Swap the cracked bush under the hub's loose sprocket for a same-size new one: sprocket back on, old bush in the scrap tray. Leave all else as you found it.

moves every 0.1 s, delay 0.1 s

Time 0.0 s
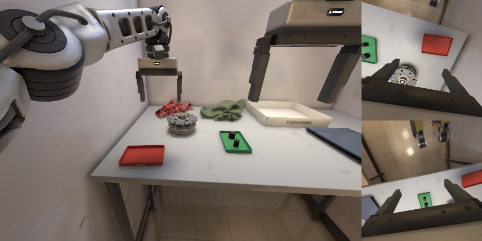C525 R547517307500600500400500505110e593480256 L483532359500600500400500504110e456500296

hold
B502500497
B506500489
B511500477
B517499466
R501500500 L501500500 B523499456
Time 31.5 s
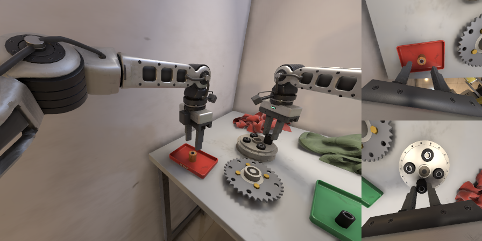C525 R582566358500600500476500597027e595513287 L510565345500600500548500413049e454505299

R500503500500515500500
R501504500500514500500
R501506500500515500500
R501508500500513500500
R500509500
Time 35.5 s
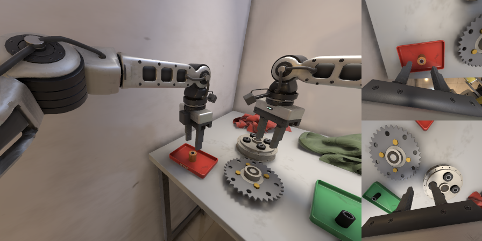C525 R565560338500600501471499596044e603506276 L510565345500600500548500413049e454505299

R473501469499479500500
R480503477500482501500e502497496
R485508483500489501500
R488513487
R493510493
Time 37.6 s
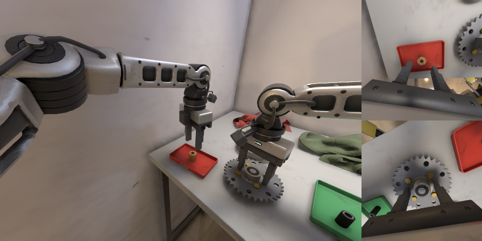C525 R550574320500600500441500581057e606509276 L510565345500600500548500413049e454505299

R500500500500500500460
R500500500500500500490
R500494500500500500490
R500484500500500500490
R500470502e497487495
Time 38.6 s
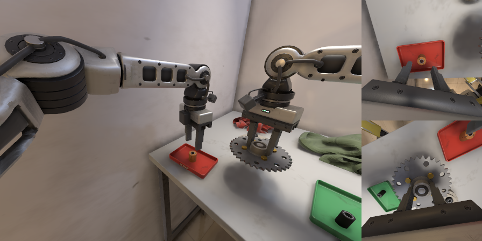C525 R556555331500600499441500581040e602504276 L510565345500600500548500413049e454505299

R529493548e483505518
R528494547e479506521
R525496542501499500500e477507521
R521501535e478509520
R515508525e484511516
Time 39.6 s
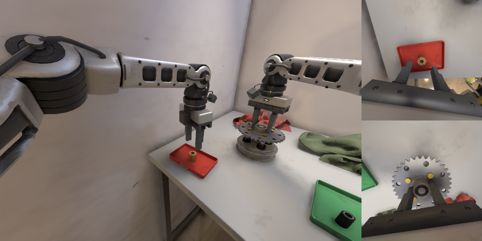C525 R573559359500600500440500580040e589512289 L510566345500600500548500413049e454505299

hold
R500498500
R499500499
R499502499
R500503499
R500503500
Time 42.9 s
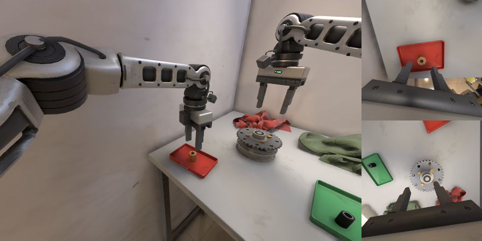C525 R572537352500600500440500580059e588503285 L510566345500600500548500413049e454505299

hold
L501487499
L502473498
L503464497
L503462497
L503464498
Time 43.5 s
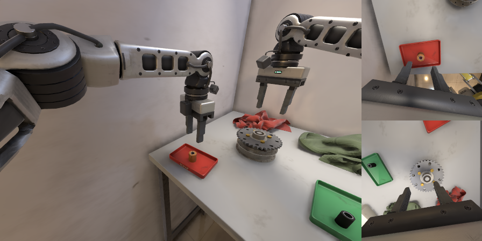C525 R572538353500600500440500580059e588503286 L511556344500600500548500413049e455502297

L503470497
L502483498
L500494500
hold
hold
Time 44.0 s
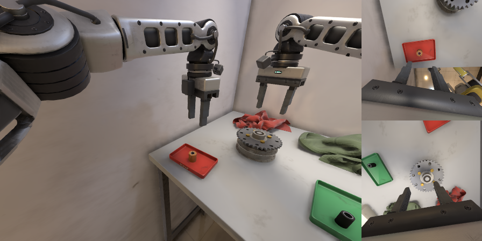C525 R572538353500600500440500580059e588503286 L512543343500600500548500413049e459499295

hold
L500501500
hold
hold
hold
hold
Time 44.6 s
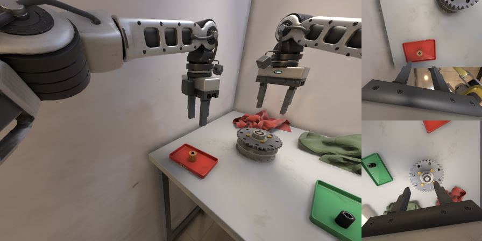C525 R572538353500600500440500580059e588503286 L512543343500600500548500413049e459499295

hold
hold
hold
hold
hold
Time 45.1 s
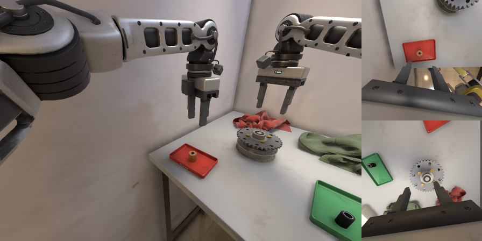C525 R572538353500600500440500580059e588503286 L512543343500600500548500413049e459499295

done
